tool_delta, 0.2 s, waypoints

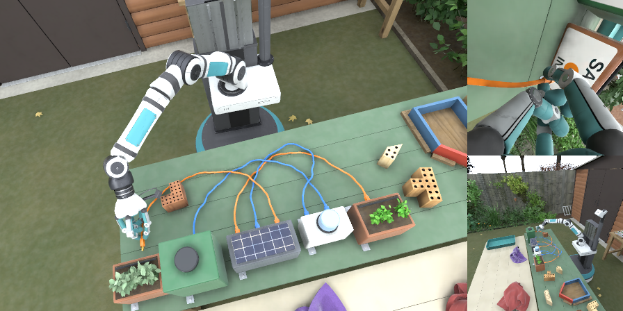R -413 970 234, 16 68 -71, -45 -59 -67, 26, tips 0 30 96, 12 -7 150, 16 22 108, -5 4 146, 16 4 113. Base. Camera 1028, -9 88 47, 100 10 0

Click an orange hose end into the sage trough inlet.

R502506507501499501496t500498505i492505496m500501500r508494494l503502494 B500500500
